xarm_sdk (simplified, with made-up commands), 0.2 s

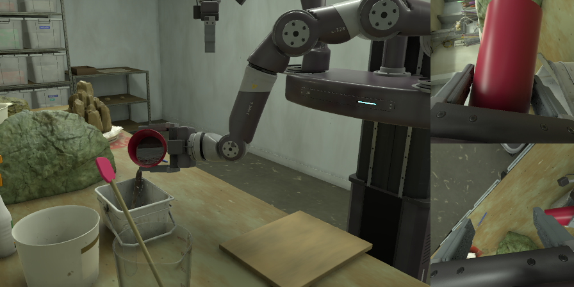R 241 -394 396, 0 0 -100, 57 82 1, 94. L 515 -282 170, 61 -78 -12, 16 27 -95, 86. Camera 910 543 455, -57 -77 -29, -81 59 0
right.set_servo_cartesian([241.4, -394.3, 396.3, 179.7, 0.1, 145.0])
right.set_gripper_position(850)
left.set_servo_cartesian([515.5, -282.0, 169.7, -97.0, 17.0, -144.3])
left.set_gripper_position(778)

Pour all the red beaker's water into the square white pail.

right.set_servo_cartesian([241.3, -394.1, 396.4, 179.6, 0.1, 145.0])
left.set_servo_cartesian([515.6, -281.1, 169.4, -96.8, 16.0, -144.2])
left.set_gripper_position(725)
